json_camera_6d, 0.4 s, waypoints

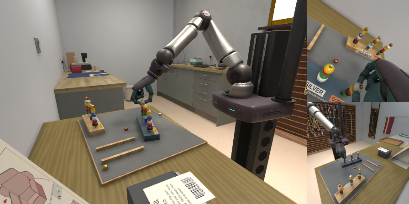R -52 12 762, 2 95 30, -98 8 -20, 7, tips 18 31 107, 18 61 108, 7 44 64, -10 42 57, -22 41 52. Base. Camera 334, -2 -96 -30
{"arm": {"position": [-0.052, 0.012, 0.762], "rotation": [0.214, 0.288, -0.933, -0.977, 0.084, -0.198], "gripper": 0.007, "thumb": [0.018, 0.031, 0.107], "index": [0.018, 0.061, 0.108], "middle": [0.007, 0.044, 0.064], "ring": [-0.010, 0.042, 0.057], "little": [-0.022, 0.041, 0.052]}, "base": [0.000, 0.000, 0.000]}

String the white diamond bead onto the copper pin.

{"arm": {"position": [-0.053, -0.008, 0.754], "rotation": [0.214, 0.288, -0.933, -0.977, 0.084, -0.198], "gripper": 0.009, "thumb": [0.018, 0.028, 0.107], "index": [0.018, 0.064, 0.108], "middle": [0.007, 0.044, 0.064], "ring": [-0.010, 0.043, 0.057], "little": [-0.021, 0.041, 0.052]}, "base": [0.000, 0.000, 0.000]}
